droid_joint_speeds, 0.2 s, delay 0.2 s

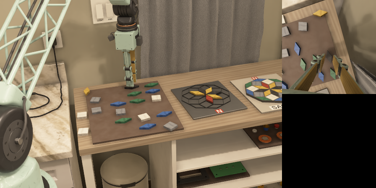R joints -39 53 84 0 43 -93, 730 562 54, 0 0 -100, 74 67 0, 37. Torso joints 151. Camera -43 -733 792, 47 74 -48, 83 -56 -6

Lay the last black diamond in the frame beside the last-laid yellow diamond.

[0.00, 0.02, -0.01, 0.00, -0.01, 0.00, 0.79, 0.000]
